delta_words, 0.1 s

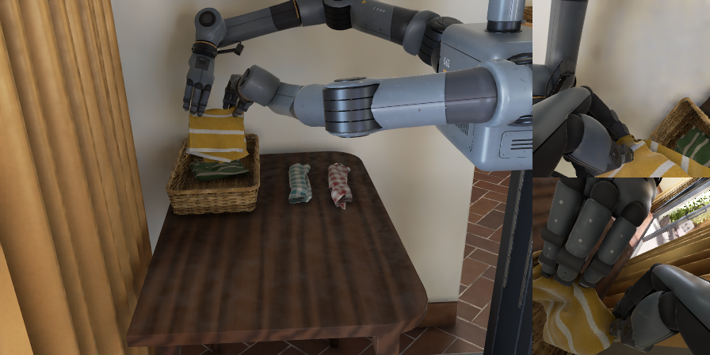R -193 387 1349, -30 95 9, 2 10 -99, 0, tips 18 40 123, 24 53 125, 6 49 126, -13 47 121. L -93 391 1353, -40 79 46, 1 51 -86, 0, tips 16 -36 124, 24 -53 126, 6 -53 126, -13 -48 121. Base. Camera 648, -2 40 92, 100 4 0

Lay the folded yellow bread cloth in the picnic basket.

R left 11 down 6 away 27 tipaway 2 tipleft 1 open 1t504528486i499482491m500489494r500500500 L left 11 down 6 away 27 tipaway 1 ccw 1 tipleft 1t505468484i499521490m500512494r500501499 B500500500
